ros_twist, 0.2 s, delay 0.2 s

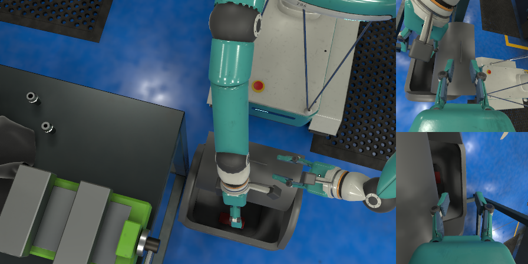R 677 -72 514, 39 25 -88, 91 0 41, 56. L 558 -3 609, -15 -77 -63, -97 0 23, 34. Camera 767 -166 1572, -25 -6 -97, -26 97 1

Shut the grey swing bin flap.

right_twist: {linear: {x: 0.010, y: 0.000, z: 0.029}, angular: {x: 0.00, y: 0.00, z: 0.00}}
right_gripper: {position: 0.056}
left_twist: {linear: {x: -0.002, y: -0.016, z: -0.013}, angular: {x: -0.01, y: -0.02, z: 0.00}}
left_gripper: {position: 0.034}
